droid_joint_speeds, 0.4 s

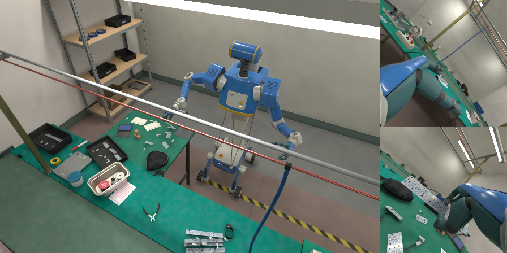R joints -34 59 8 129 -23 -35 83, 465 -448 885, 65 -18 -73, 71 -19 68, 13, tips 18 28 106, 17 66 107, 6 45 63. L joints -18 18 39 122 97 -49 39, 443 396 988, 58 -81 10, -81 -58 6, 96, tips 15 12 123, 21 -106 124, 4 -106 125. Torso joints 553. Base. Camera 1542 375 2045, -65 -36 -67, -48 88 0

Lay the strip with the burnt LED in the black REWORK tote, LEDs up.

[0.00, 0.00, 0.00, -0.03, 0.00, 0.03, 0.01, 1.00, 0.000, 0.000, 0.000, 0.000, 0.000, 0.000, 0.000, 0.000, 0.000, 0.00, 0.00, -0.01, 0.02, -0.03, 0.01, 0.02, 0.00, 0.000, 0.000, 0.000, 0.000, 0.000, 0.000, 0.000, 0.000, 0.000, 0.000, -0.066, -0.156, -0.145]
